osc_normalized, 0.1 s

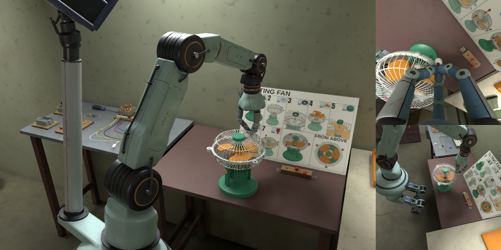R 491 -48 192, -4 -5 -100, 45 -89 2, 0, tips 0 -8 146, 7 4 147, -6 4 145. Base. Camera -505 -633 797, 66 60 -45, 65 -76 -5

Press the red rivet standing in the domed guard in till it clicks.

[-0.003, 0.002, -0.013, 0.000, 0.000, 0.000, 1.00, 0.000, 0.012, -0.006, -0.019, -0.011, -0.014, 0.022, -0.014, -0.010, 0.000, 0.000, 0.000]
